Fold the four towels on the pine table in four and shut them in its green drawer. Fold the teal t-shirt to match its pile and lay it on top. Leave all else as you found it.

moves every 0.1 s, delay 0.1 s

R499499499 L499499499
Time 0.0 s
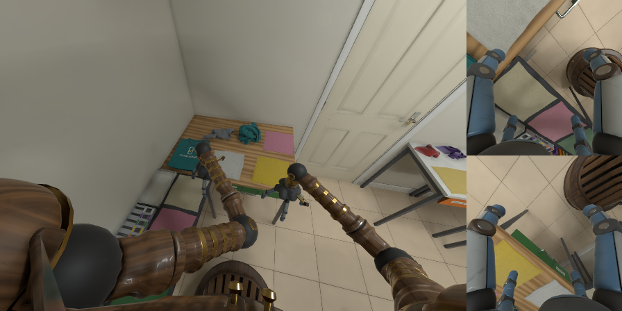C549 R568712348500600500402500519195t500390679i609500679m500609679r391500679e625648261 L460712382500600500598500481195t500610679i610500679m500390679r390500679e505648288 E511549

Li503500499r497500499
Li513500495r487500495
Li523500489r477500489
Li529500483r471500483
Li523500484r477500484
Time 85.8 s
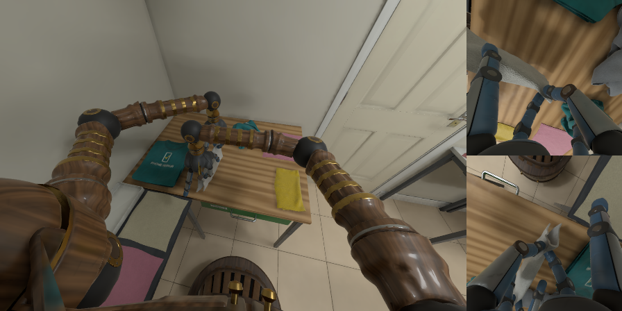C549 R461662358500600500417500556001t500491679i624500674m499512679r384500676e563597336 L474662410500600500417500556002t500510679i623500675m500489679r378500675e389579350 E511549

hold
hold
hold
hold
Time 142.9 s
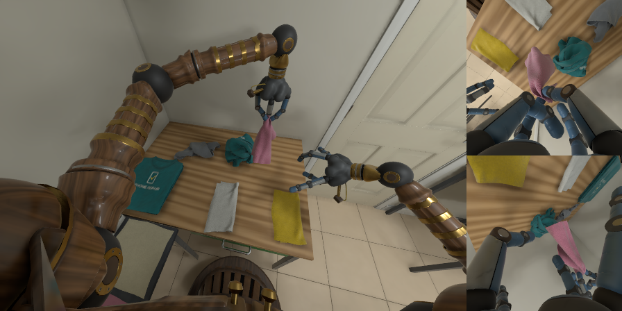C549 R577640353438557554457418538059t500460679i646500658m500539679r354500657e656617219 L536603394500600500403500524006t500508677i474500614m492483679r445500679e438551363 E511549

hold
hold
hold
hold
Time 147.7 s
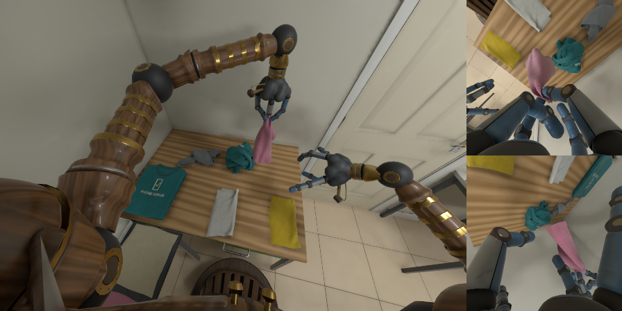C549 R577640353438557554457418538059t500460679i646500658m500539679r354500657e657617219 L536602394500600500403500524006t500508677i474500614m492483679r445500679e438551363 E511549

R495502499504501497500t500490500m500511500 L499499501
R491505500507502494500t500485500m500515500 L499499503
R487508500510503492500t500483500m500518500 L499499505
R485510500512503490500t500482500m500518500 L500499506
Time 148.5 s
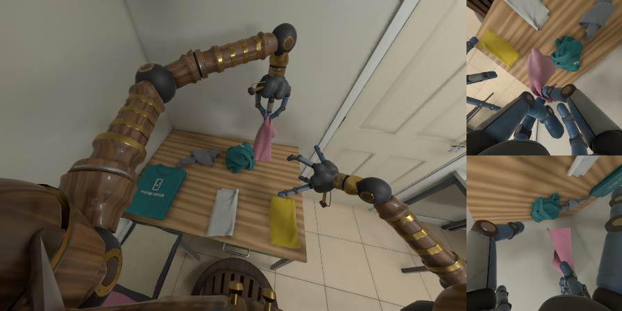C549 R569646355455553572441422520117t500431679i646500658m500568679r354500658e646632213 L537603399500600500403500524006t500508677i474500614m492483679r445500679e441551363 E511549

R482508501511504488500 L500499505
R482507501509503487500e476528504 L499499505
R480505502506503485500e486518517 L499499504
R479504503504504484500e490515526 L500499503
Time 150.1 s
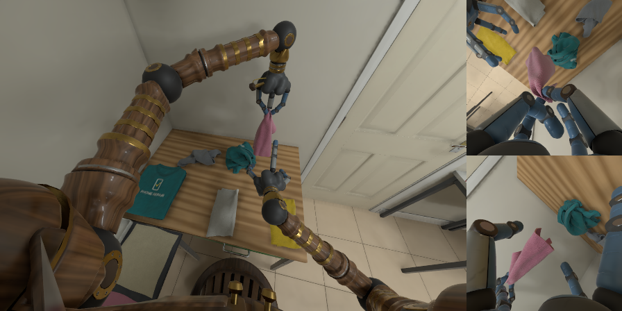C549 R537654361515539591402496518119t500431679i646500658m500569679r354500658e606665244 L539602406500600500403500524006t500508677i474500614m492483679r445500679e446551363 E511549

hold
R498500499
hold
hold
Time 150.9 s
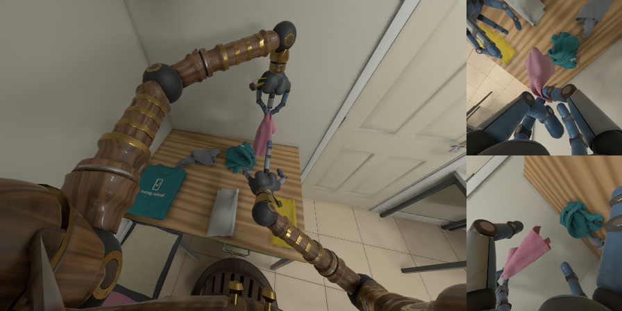C549 R536655362518537591402500519119t500431679i646500658m500569679r354500658e604666244 L539602406500600500403500524006t500508677i474500614m492483679r445500679e446551363 E511549

hold
hold
hold
hold
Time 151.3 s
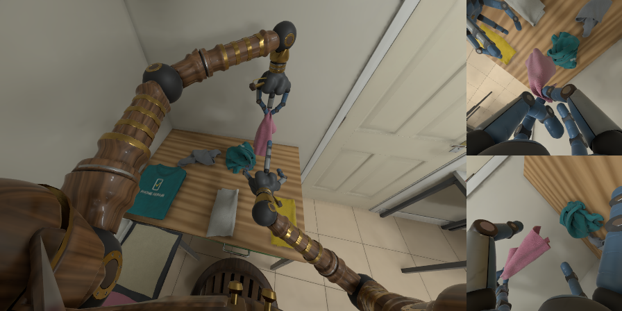C549 R536655362518537591402500519119t500431679i646500658m500569679r354500658e604666245 L539602406500600500403500524006t500508677i474500614m492483679r445500679e446551363 E511549

hold
hold
hold
hold
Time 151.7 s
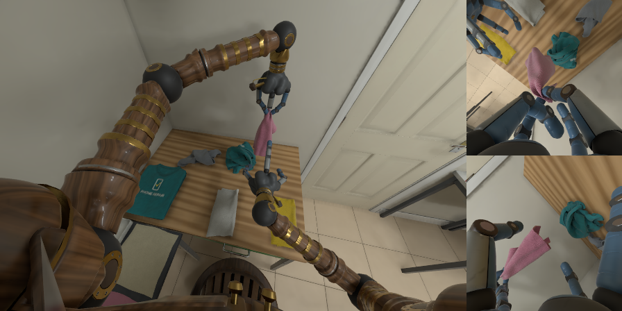C549 R536655362518537591402500519119t500431679i646500658m500569679r354500658e604666245 L539602406500600500403500524006t500508677i474500614m492483679r445500679e446551363 E511549

R502499499500500504500t500503500m500497500 L499499499500502500500
R504499499500500508500t500509500m500491500 L499499498500505500500
R507499499499500513500t500512500m500488500 L499499498500507500500
R509499499499500516500t500512500m500488500 L499499498500509500500e503499500
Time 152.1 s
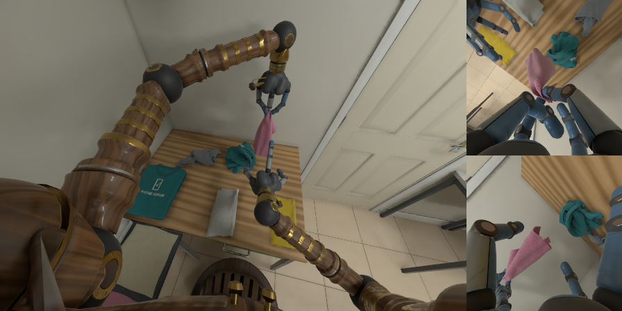C549 R537655362515539591402492520109t500436679i646500658m500564679r354500658e607665242 L539602406500600500404500529006t500508677i474500614m492483679r445500679e446551363 E511549

R511499499499500518500t500512500m500488500 L499499497500510500500
R511499499499499518500t500513500m500488500 L499499497500510500500
R510499499499499518500t500513500m500488500e513494482 L499499498500509500500
R510499499499500518500t500513500m500488500 L499499498500509500500
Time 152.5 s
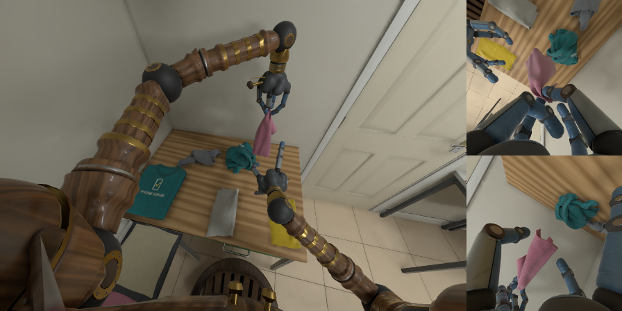C549 R541655362503543590408466520078t500452679i646500658m500550679r354500658e613662235 L539602406500600500409500542005t500508677i474500614m492483679r445500679e445551363 E511549

R510499499499500518500t500511500m500488500 L498499498500510500500
R510499499499500517500t500506500m500494500 L498499498500510500500
R510499500499500517500t500503500m500495500e520488487 L499499498500510500500
R510500500500499518500t500503499m500497499e526482489 L499499497500509500500
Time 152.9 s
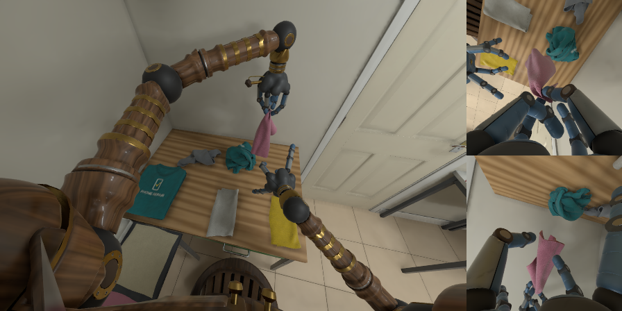C549 R545654362492544590421442521055t500464679i646500658m500538679r354500658e619659227 L539602405500600500417500555005t500508677i474500614m492483679r445500679e445551363 E511549

R510500500500499518500t500506497i497500503m500492497r502500502e524483487 L499499497500509500500
R511500499499499518500t500501500i500499500m500499500r501500500e522483487 L498499498500510500500
R510499499499499517500t500502499i499500501m500496499r501500501e523481489 L498499498500510500500
R510500499499500517500t500504499i496500503m500494498r504500503e519483488 L498499498500510500500
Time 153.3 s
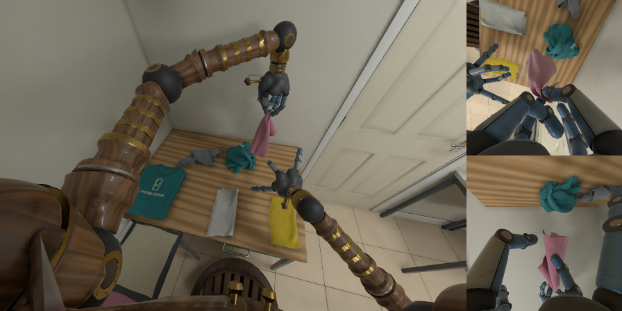C549 R550654362480541589440423522047t500468678i645500659m500534678r356500660e629651221 L539602405500600500426500567005t500508677i474500614m491483679r445500679e445551363 E511549

R509500499499500518500t500498501i503500497m500501501r496500496e518483489 L498499498500510500500
R509500499500499518500r497500497e519481489 L498499498500509500500
R509500499500499517500i505500496e514485489 L498499497500509500500
R509500499499500518500i505500496 L498499497500510500500
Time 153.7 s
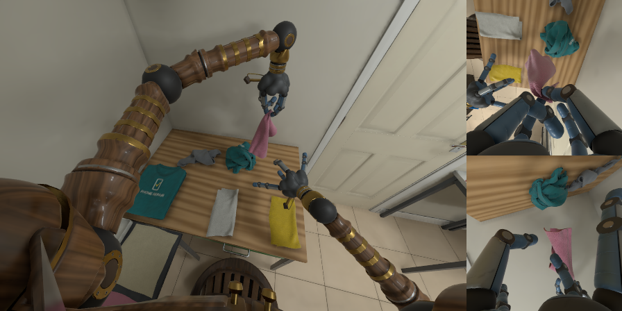C549 R554654362469535589463410522048t500466679i642500661m500534678r355500658e635645215 L539602405500600500436500577005t500508677i474500614m491483679r445500679e444552363 E511549

R509500500499500518500i504500496 L498499498500510500500e500499499
R508500500499499517500i502500498 L498499498500509499500
R507501501497499517500i502500498 L498499498500509499500
R506501502494499516500i504500497 L498499497500509500500
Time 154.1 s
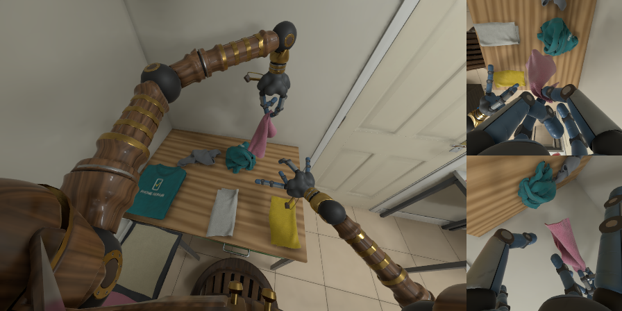C549 R558654363461527588489404525050t500465679i643500660m500535679r355500658e638641210 L538602404500600500448500586005t500508677i474500614m491483679r445500679e444551363 E511549

R505501503492498515500 L498499497500509500500
R504500504492498515500i502500498 L499499497500509500500
R503501504492498515500 L498499497500509500500
R503501504492498515500 L498499497500509500500
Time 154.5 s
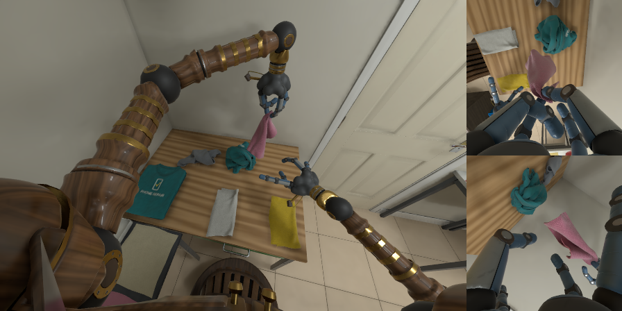C549 R560655364452527584512408536050t500465679i646500657m500535679r355500658e646632215 L538602403500600500461500592005t500508677i474500614m491483679r445500679e443552363 E511549

R503501503491499515500 L497499497500509500500
R503501503491499515500 L498499497500509500500e502500500
R503501504492498515500 L498499497500509500500
R504502504492498515500 L498499497500509500500
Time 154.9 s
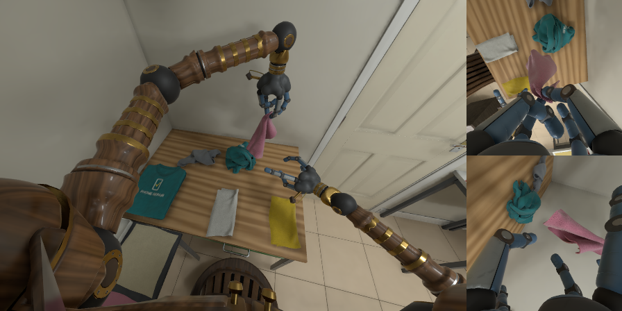C549 R561656366444526579532419549050t500465679i646500657m500535679r355500658e655620223 L538602402500600500474500597005t500507677i474500614m491483679r445500679e443552363 E511549

R503502504492498515500 L498500497500509500500
R503502504492498515500 L498499497500509500500
R503502504492498515500 L498499497500509500500
R503501504492499516500 L498499496500509500500e500498499
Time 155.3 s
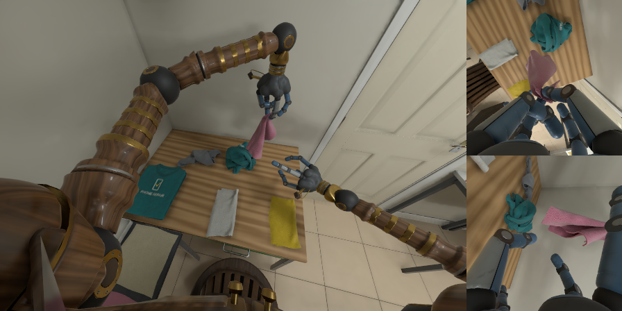C549 R563657368437521574548435559050t500465679i646500657m500535679r355500658e664600238 L538603401500600500487500599005t500507677i474500614m491483679r445500679e442553363 E511549

R503501503491499515500 L498499496500509500500
R503501503491498515500 L498498496500509500500
R503501504492498515500 L498498496500509499500
R503502504492498515500 L498499497500509500500
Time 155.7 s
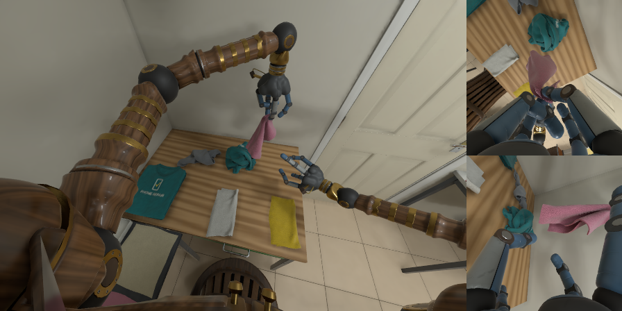C549 R565658370431515570560458568050t500465679i646500657m500535679r355500658e665585254 L538602400500600500501500600004t500507677i474500614m491483679r445500679e441552363 E511549

R502502503492498515500 L498500497500509500500
R503502503492499515500 L498499497500509500500
R503502504492499515500e494504517 L498499497500509500500
R502502503492498515500e495510510 L498499497500509500500
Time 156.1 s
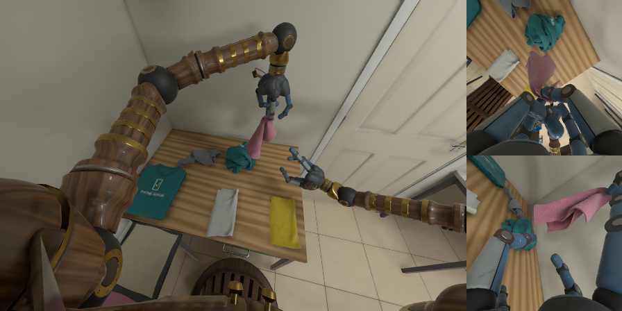C549 R567659371426507567565482573050t500465679i646500657m500535679r355500658e663583262 L537602399500600500515500599004t500507677i474500614m491483679r445500679e441552363 E511549

R501502502493499512500 L498499497500507500500
R501501502495499508500e497510503 L498499497500505500500
R500500501498500504500
hold
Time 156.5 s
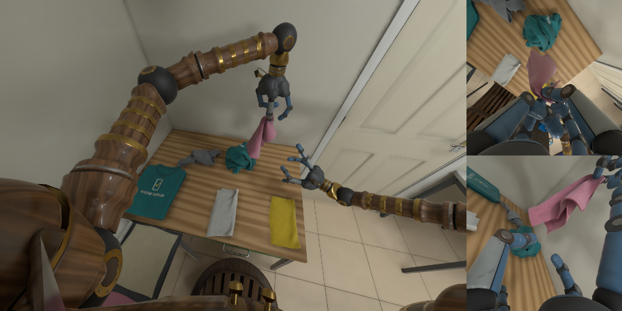C549 R568659373424501565565500576050t500465679i646500657m500535679r355500658e662587263 L537602399500600500524500597004t500507677i474500614m491483679r445500679e441553363 E511549

R498499499500500500500
hold
hold
R499499499
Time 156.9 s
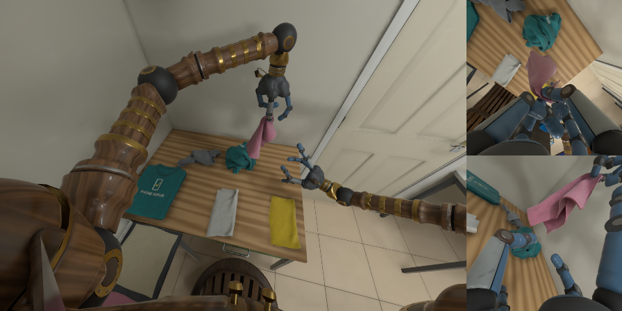C549 R568659373424500565565500576050t500465679i646500657m500535679r355500658e662587263 L537602399500600500524500597004t500507677i474500614m491483679r445500679e441553363 E511549

hold
hold
hold
hold
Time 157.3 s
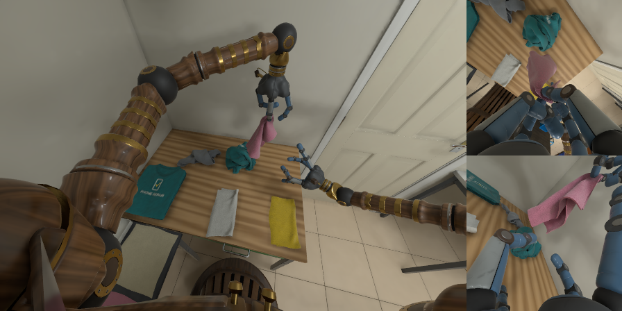C549 R568659373424500566566500576050t500465679i646500657m500535679r355500658e662587263 L537602399500600500524500597004t500507677i474500614m491483679r445500679e441553363 E511549

hold
hold
hold
hold
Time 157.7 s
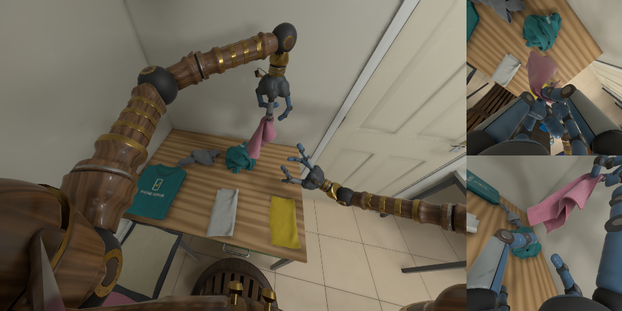C549 R568659373424500566566500576050t500465679i646500657m500535679r355500658e662587263 L537602399500600500524500597004t500507677i474500614m491483679r445500679e441553363 E511549

R496501502501499501500
R493504505502497503500e493513512
R490507508503495504500e489522515
R488509511503493505500e486527517
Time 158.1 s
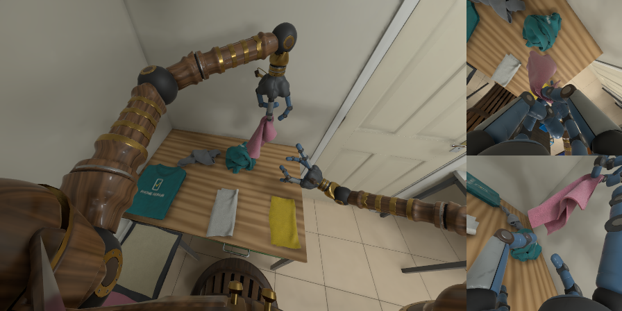C549 R565661375422496562562500578050t500465679i646500657m500535679r355500658e660592266 L537602399500600500524500597004t500507677i474500614m491483679r445500679e441553363 E511549

R486510511503492505500e483528521 L499499499
R486510511503493505500e481526524
R486509511504493505500e480527521
R485510511504493505500e478529520
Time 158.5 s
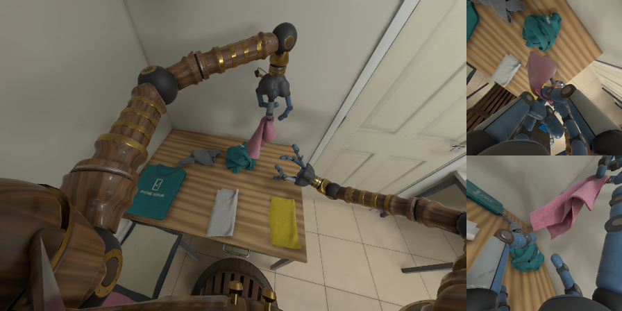C549 R560665380416486552552501585050t500465679i646500657m500535679r355500658e652603275 L537602399500600500524500597004t500507677i474500614m491483679r445500679e441553363 E511549

R485510511503493505500e476526523
R486509511503493505500
R485507510503493505500
R484505509503493505500
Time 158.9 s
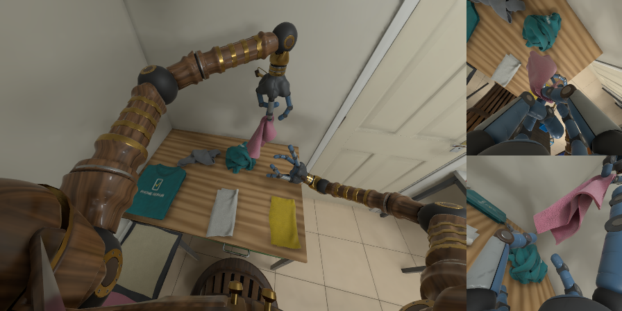C549 R554669384412477541542500591050t500465679i646500657m500535679r355500658e642612285 L537602399500600500524500597004t500507677i474500614m491483679r445500679e441552363 E511549

R483501508503493506500
R482498507503492507500
R481495505503491508500
R482493504502492508500
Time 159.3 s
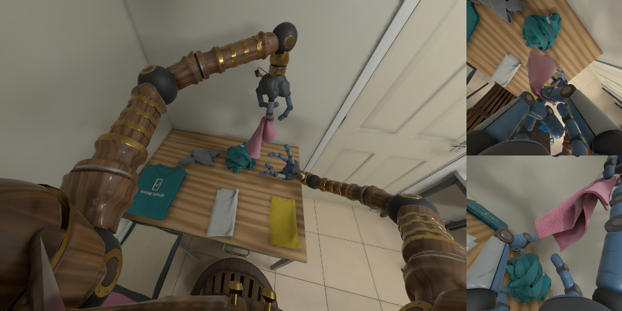C549 R547669387410466528530500595050t500465679i646500657m500535679r355500658e630619295 L537602399500600500524500597004t500507677i474500614m491483679r445500679e441552363 E511549

R485493503502494506500
R489494502502495504500
R493497500
R497498499500500501500
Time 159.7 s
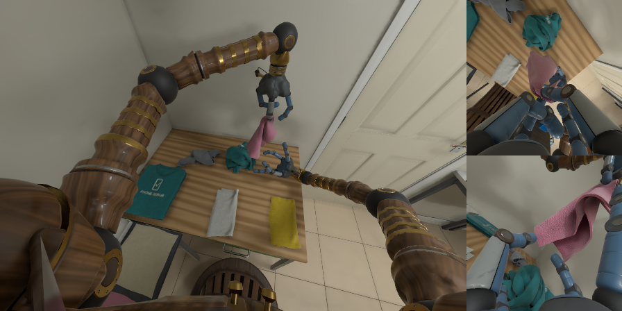C549 R542667388411460520522500598050t500465679i646500657m500535679r355500658e622622300 L538602398500600500524500597004t500507677i474500614m491483679r445500679e441552363 E511549

R499498499
hold
hold
hold
hold
